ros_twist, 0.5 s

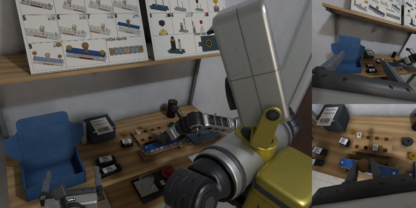R 447 -108 86, 64 11 -76, 18 -98 0, 33. L 326 360 262, 89 -44 -7, -45 -89 -4, 110. Base. Camera -123 526 774, 60 -60 -52, -66 -75 9

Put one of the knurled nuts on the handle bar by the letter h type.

right_twist: {linear: {x: 0.000, y: -0.001, z: 0.009}, angular: {x: 0.00, y: 0.00, z: 0.02}}
right_gripper: {position: 0.055}
left_twist: {linear: {x: 0.000, y: 0.000, z: 0.000}, angular: {x: 0.00, y: 0.00, z: 0.00}}
left_gripper: {position: 0.110}
cmd_vel: {linear: {x: 0.000, y: 0.000}, angular: {z: 0.000}}
